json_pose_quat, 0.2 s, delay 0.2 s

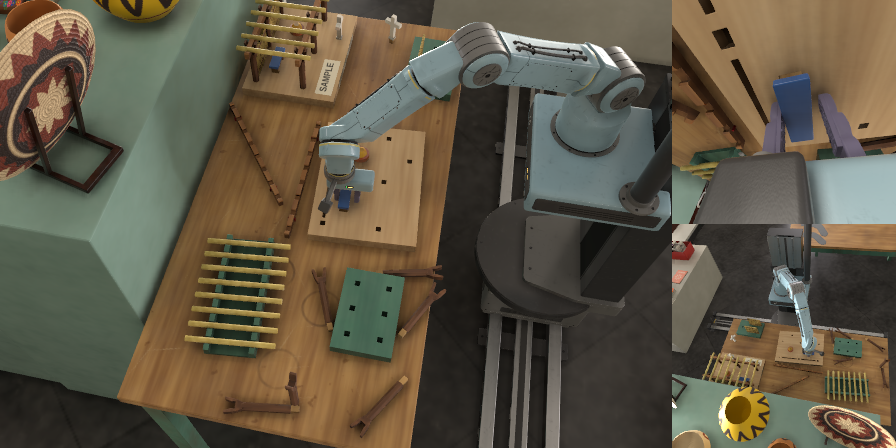R 619 294 47, 0 0 -100, -100 -6 0, 35. Base. Camera 457 1132 1294, 11 -52 -85, -98 -19 0
{"arm": {"position": [0.619, 0.294, 0.047], "rotation": [0.001, 0.729, -0.684, -0.001], "gripper": 0.035}, "base": [0.000, 0.000, 0.000]}

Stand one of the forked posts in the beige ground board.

{"arm": {"position": [0.620, 0.297, 0.072], "rotation": [-0.002, 0.732, -0.681, 0.002]}}
